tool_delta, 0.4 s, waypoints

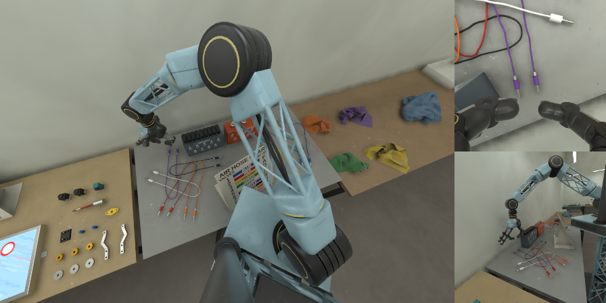R -354 716 427, -2 100 0, -99 -2 15, 23, tips 0 -26 158, 30 124 158, 0 20 159, -30 124 158. Camera 866, 0 89 46, 100 0 0

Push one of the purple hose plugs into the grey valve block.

R492512535499500493499t500502500i500501500m500502501r500501500
